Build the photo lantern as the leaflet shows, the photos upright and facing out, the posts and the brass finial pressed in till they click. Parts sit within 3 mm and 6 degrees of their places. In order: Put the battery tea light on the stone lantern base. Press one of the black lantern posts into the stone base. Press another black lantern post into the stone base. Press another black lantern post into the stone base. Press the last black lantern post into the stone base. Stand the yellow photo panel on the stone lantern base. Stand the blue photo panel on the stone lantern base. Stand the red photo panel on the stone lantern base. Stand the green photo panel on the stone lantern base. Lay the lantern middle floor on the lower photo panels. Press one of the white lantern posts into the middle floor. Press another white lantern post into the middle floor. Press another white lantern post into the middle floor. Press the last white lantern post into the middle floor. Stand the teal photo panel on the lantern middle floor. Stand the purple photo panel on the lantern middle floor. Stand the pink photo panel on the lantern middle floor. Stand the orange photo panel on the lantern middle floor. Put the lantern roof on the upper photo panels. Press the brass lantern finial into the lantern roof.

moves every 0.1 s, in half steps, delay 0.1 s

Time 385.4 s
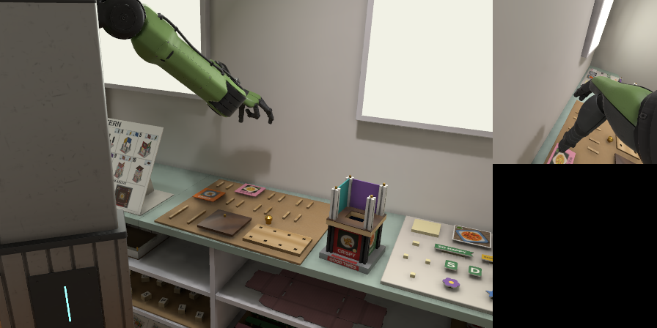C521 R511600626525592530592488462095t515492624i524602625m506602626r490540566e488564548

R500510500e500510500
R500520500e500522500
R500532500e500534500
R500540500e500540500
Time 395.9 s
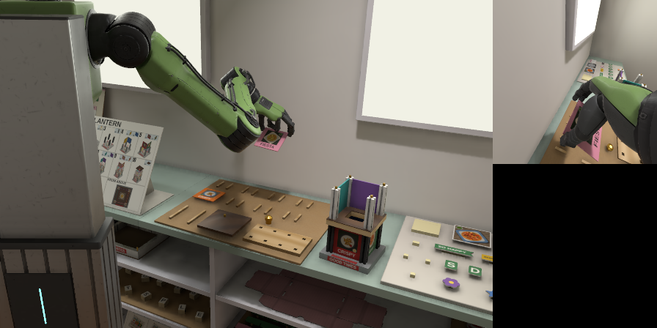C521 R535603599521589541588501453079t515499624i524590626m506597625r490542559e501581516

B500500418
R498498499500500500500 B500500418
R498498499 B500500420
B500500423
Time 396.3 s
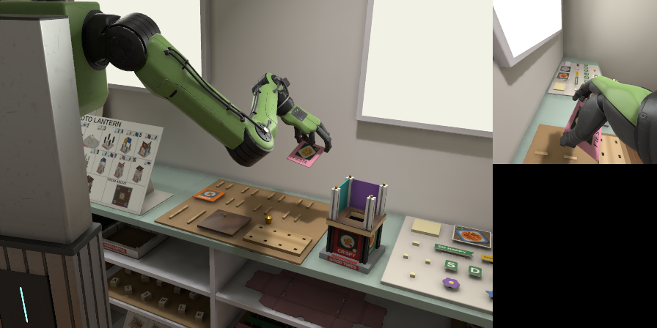C521 R558603562530589535574501433079t515499624i524590626m506597625r490542559e506581490

Rt499506501 B500500427
B500500433
B500500440
B500500447
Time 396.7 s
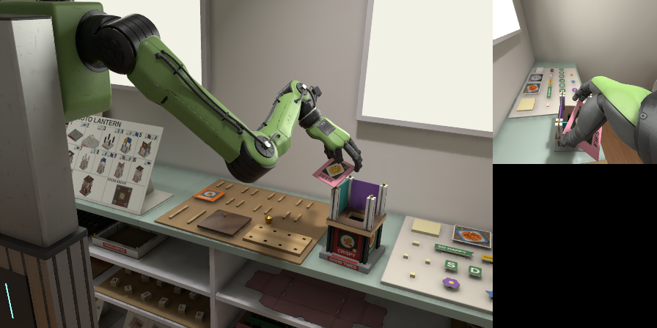C521 R570603530536589529560501420079t515499624i524590626m506597625r490542559e506581473

B500500455
R500498502 B500500465
B500500475
B500500485
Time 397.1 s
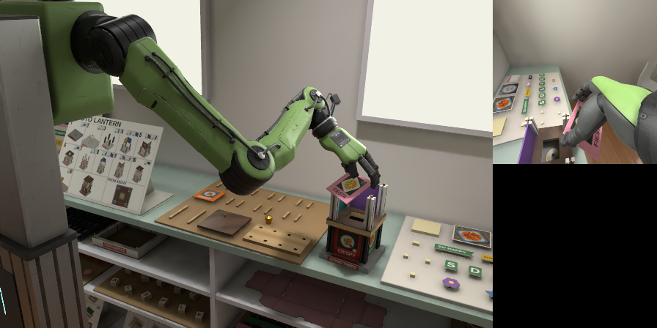C521 R575603505540589523548501412079t515499625i524590626m506597625r490542559e503581456

R498500504
hold
hold
R500498500
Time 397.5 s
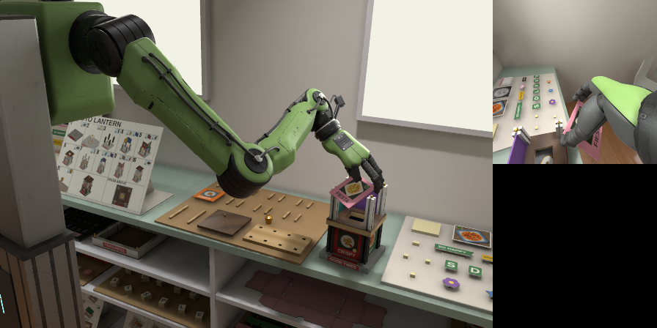C521 R575603502540589523547501412079t515499625i524590626m506597625r490542559e502581456

hold
hold
R516496521502490500500
R534492545504478500500
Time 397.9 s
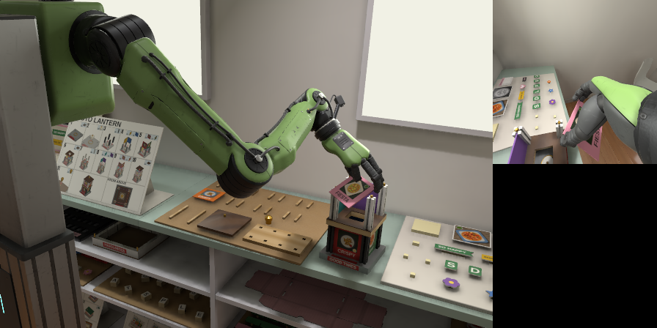C521 R576603502540589523547501412079t515499625i524590626m506597625r490542559e503581457

R552486570506468498500
R565482589507460493500
R572480598507458491500
R575482602509458489500
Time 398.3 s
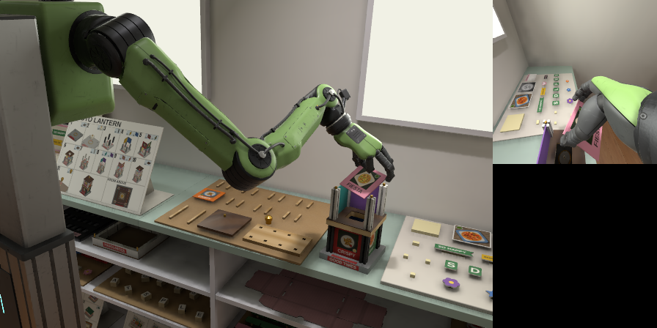C521 R587600519535586536568503427079t515499625i524590626m506597625r490542559e506580469

R575488602511462485500
R570498599513466483500
R559514581513472483500
R547530558513480485500
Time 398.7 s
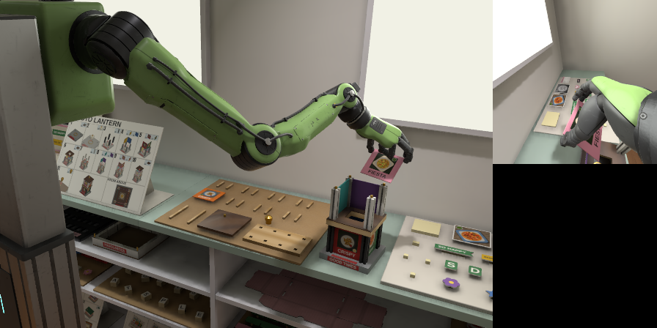C521 R602598541531580551585501447079t515499625i524590626m506597625r490542559e509575485

R531550530509488489500
R514562505505492494500
R501554486500496498500
R492532475496500500500
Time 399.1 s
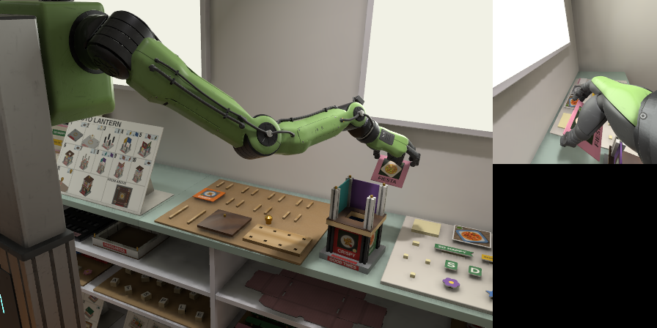C521 R608609546531575558589498455079t515499625i524590626m506597625r490542559e508575489

R488504473494502500500
R486484477492502501500
R486474481490502503500
R487474483490502503500
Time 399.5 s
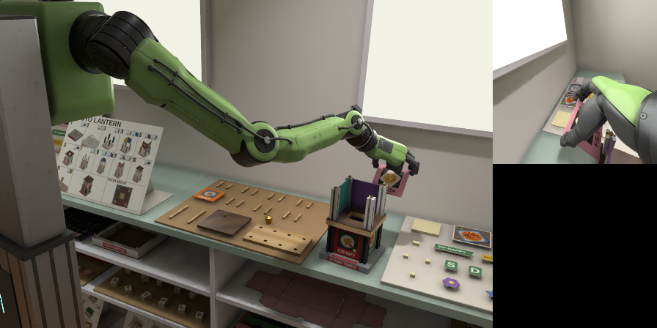C521 R606609541531578554589496454079t515499625i524590626m506597625r490542559e507578484

R487474485488502505500
R487474483487502507500
R487474483485502507500
R484476481483502509500
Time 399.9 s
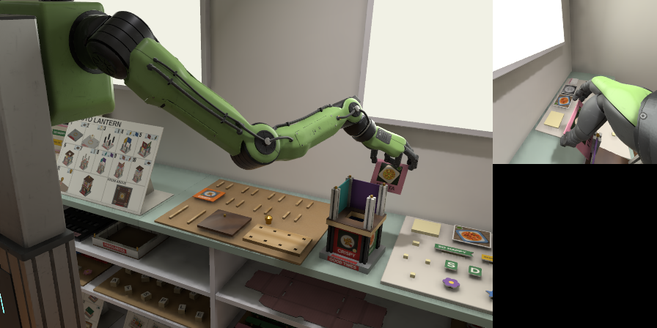C521 R603604537529584546588495453079t515500625i524590626m506597625r490542559e508577482

R484476479481502512500
R482478475481502512500
R480480472479500512500
R477484468479500514500
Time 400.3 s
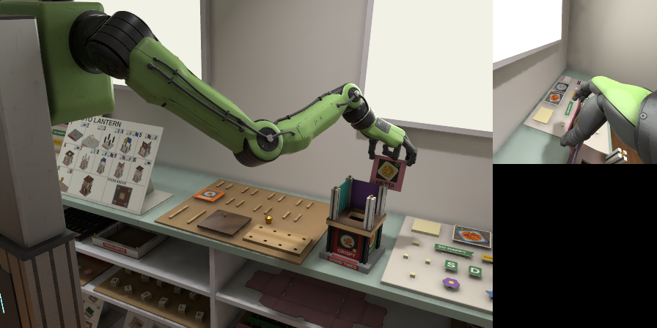C521 R599600532523591534588495453079t515499625i524590626m506597625r490542559e509575481

R475486464477500514500
R471492460477500516500
R465492459477500516500
R457488463479500514500
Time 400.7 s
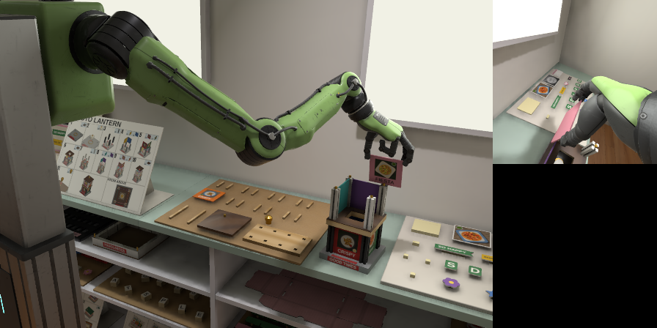C521 R594597524514597520588497453079t515499625i524590626m506597625r490542559e510574479

R433484471481500512500
R414482477483500511500
R422490480487500509500
R445498484491502509500
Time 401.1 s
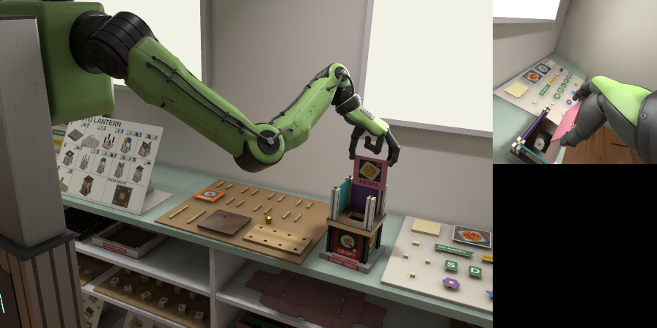C521 R580595517506600506589498454079t515499625i524590626m506597625r490542559e509576475

R471502490495502506500
hold
hold
hold
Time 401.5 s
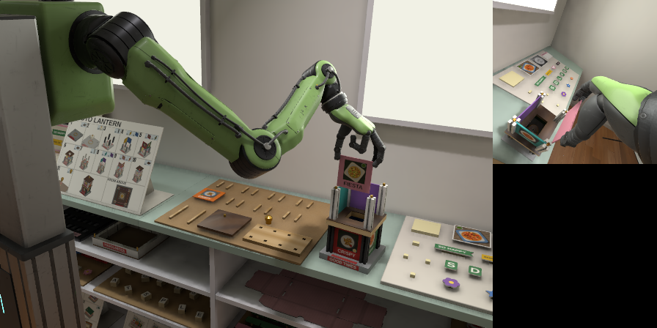C521 R572595514502600501588499453079t515499625i524590626m506597625r490542559e508578472

R500502502502500498500
R502506502504502498500
R502508500502502498500
R500506500t501505500
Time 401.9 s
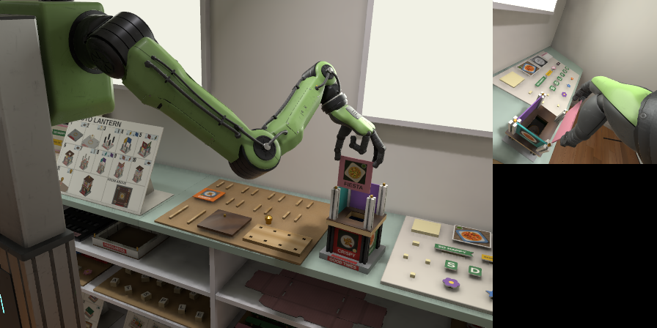C521 R573595514503600502588498452079t515499625i524590626m506597625r490542559e507579472

hold
hold
hold
hold
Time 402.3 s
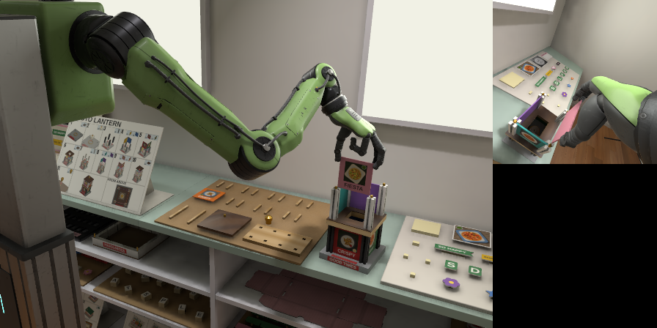C521 R573596514503600503588498452079t516499624i524590626m506597625r490542559e507579472

R500502500502500498500
R500504500
hold
hold
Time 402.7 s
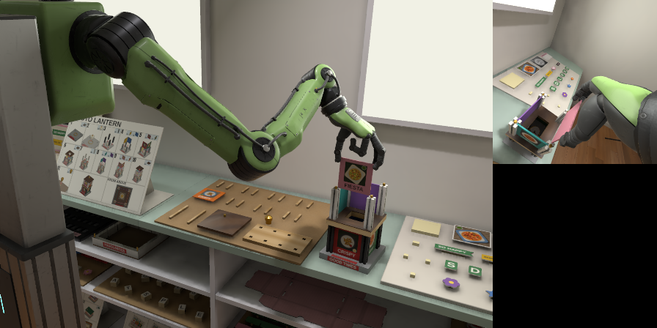C521 R573596514504600503588498452079t516499624i524590626m506597625r490542559e507579471

R500500502
Rt499506501m500494501
hold
hold
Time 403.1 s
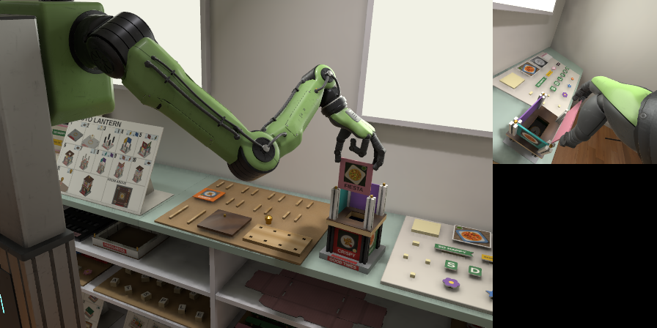C521 R573597515504600503588498452079t515499624i524590626m506596625r490542559e507579471

R498500500
R498502500
R498506500
R500506500
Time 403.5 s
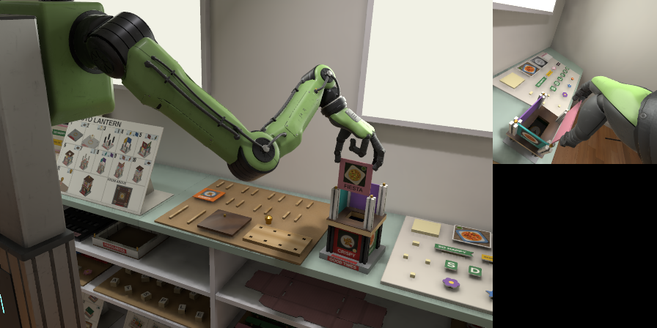C521 R573597515504600503588498452079t515499624i524590626m506597626r490542559e506579471

R500506500
R500508500
R498508500
R498506500
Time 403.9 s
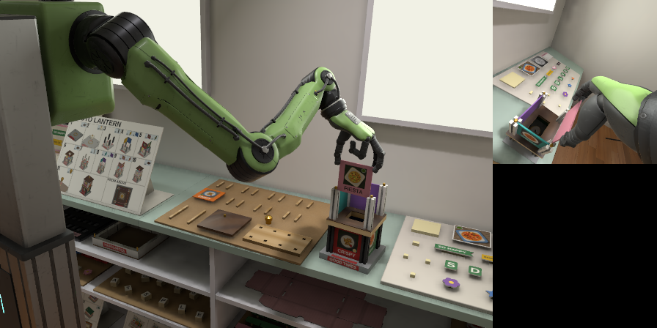C521 R573599515504600503588498452079t515499624i524590626m506597626r490542559e506580471

R500504500
R500502500
hold
hold
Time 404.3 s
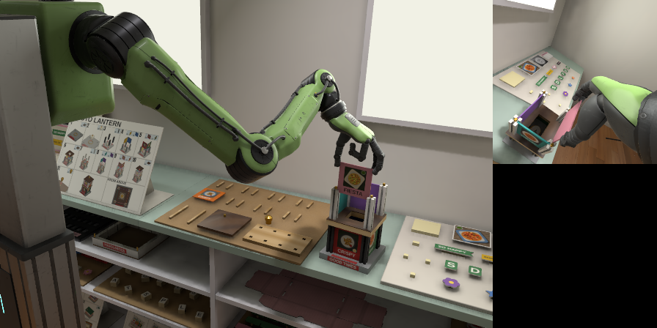C521 R573599514504600503588498452079t515499624i524590626m506597626r490542559e506580471

R498504502
R498510502500498502500
R498518502
R498524500
R498530500502500498500
